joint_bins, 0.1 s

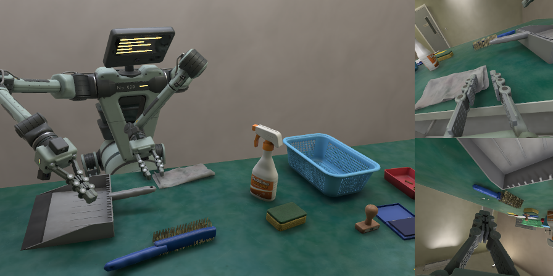R joints 113 49 -119 74 -51 24 -24, 817 -257 135, 76 44 -47, -50 87 0, 0. L joints 117 -6 -132 121 35 -96 -41, 561 -33 18, 97 5 -23, 3 -99 -10, 32. Torso joints 192. Camera 1557 -295 595, -83 38 -40, 40 92 4

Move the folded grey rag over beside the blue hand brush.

128 128 128 128 128 128 128 0 128 128 127 129 127 128 128 56 128
